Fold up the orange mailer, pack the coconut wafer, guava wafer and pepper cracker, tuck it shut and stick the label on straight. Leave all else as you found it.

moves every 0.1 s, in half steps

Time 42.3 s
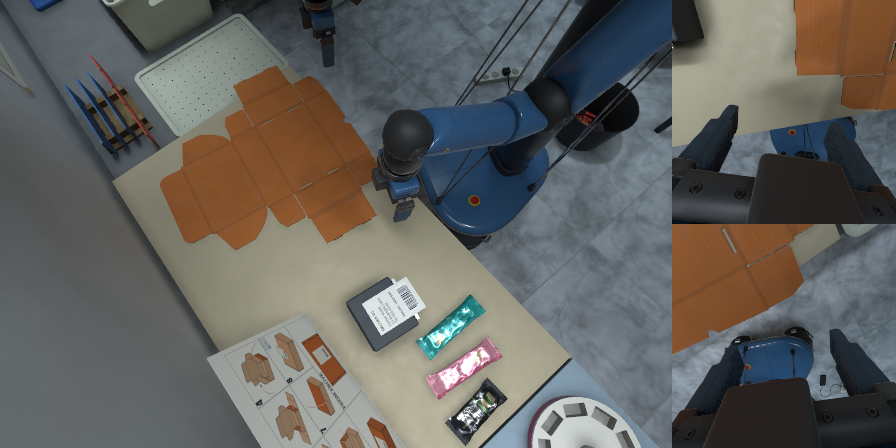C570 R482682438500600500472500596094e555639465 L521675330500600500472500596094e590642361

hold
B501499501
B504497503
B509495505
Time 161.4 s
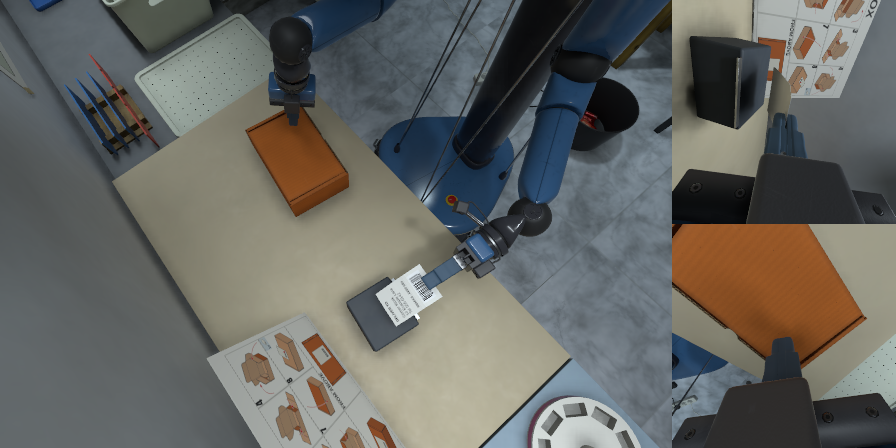C570 R465678381486599500401486499000e526630440 L535677283417524449480403487000e611642386

hold
B500495504
B500486510
B501477517
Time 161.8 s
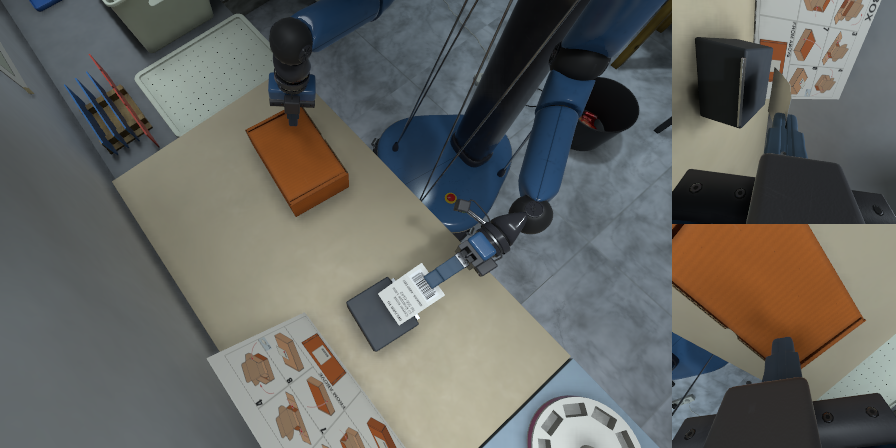C570 R465677381485599500401485497000e525630442 L537677285418524448480403487000e610642388

L497496505 B502469524
B503460531
B503453536
B504448541
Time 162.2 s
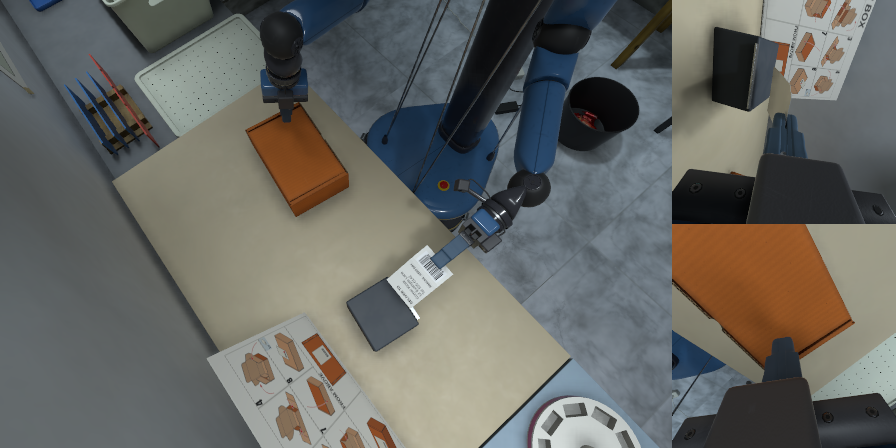C570 R460677384486599498402486487000e515630449 L541677295424524440481403485000e605642403

B504444545
B505440547
R498500501 B505437549
B505437550
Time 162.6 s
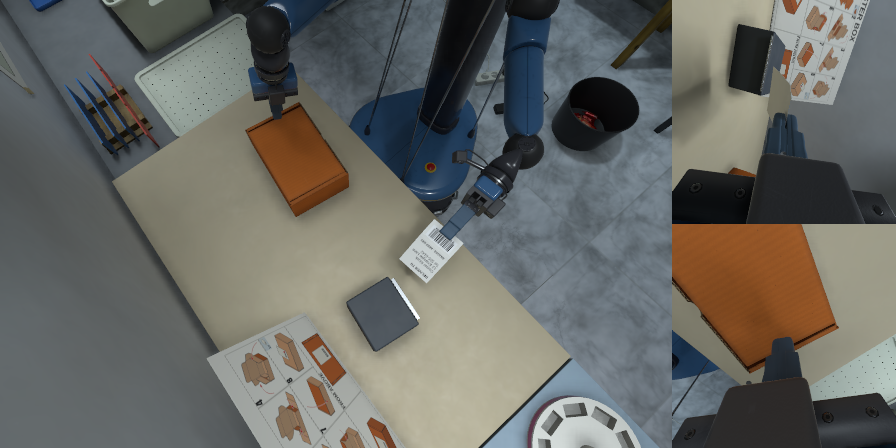C570 R454677386486599496405486472000e499630458 L547676310433524429484403483000e595642426

B505438548
B505440546
B505444544
B504449540
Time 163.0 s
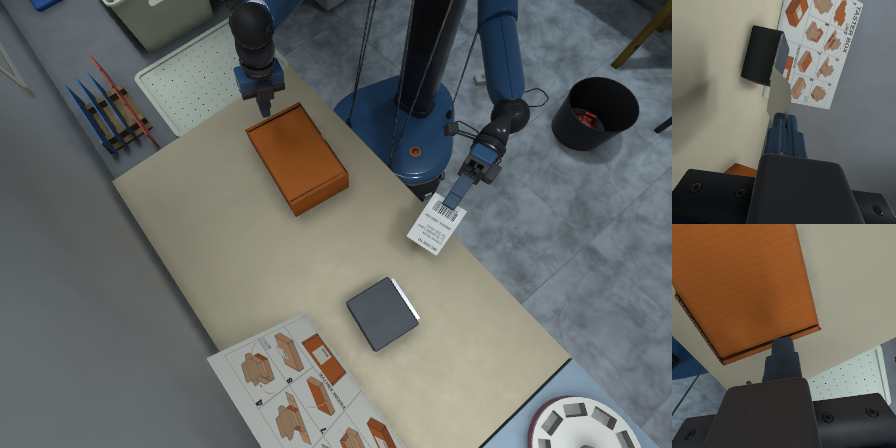C570 R447677387487599494410486459000e482631465 L550676325444524421486403481000e581642447

B503455535
B502463530
B502471523
B501479516
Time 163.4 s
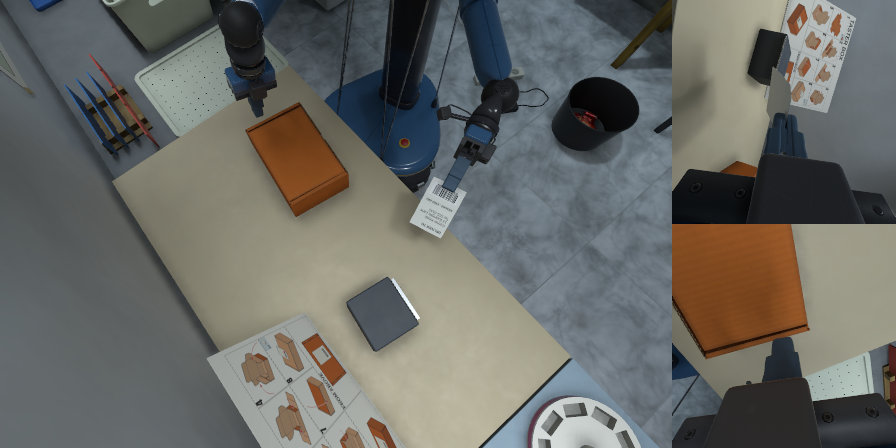C570 R443677388488599493413486452000e470630468 L551676335451524416488403480000e570642459

B500489509
hold
hold
hold
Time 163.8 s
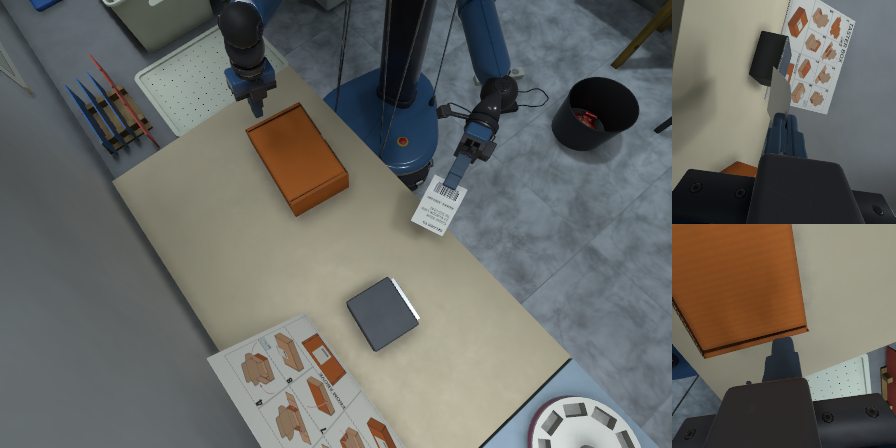C570 R443677387487599493414486451000e468630469 L552677335452524416488403479000e569642461

hold
hold
hold
hold
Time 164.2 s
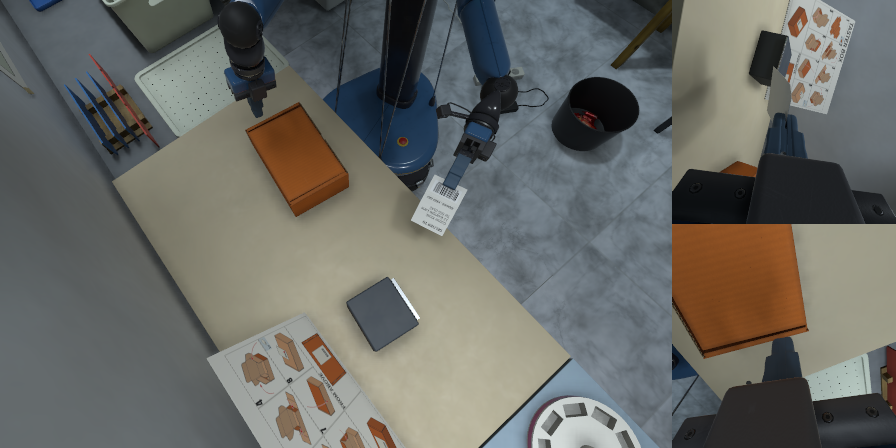C570 R443678387488599493414486451000e468630469 L551676335452524416488403479000e569642461

hold
hold
L450500528500510500500
L398498557500520500500
